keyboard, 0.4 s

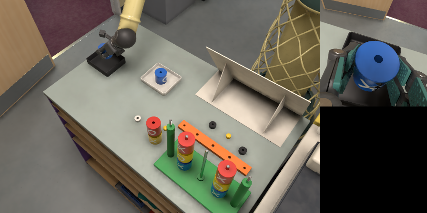R -288 948 996, -53 72 45, 65 0 76, 55. Camera 1045, -3 82 57, 100 3 0

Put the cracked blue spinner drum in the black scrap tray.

> a5 f46 w7 e1 x9
